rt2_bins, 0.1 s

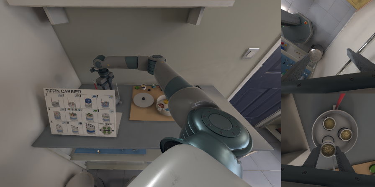R 681 -276 967, 0 0 -100, 38 -93 0, 48. L 198 555 1193, 0 0 -100, 0 100 0, 128. Base. Head -45 41. Camera 113 -58 1463, 53 -53 -66, -70 -71 0

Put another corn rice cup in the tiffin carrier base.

0 128 128 116 128 128 128 165 128 128 128 128 128 128 0 128 128 128 128 128
